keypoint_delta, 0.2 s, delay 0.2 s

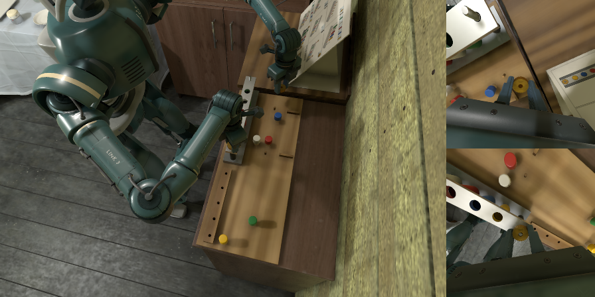R -28 800 459, 0 100 0, 49 0 -87, 29. L 153 833 709, 1 100 0, 81 0 59, 29. Base. Camera 917, -6 87 49, 100 7 0

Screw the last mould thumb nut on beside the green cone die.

R500501500532500476468500524 L425439518472500488525500516 B500500500
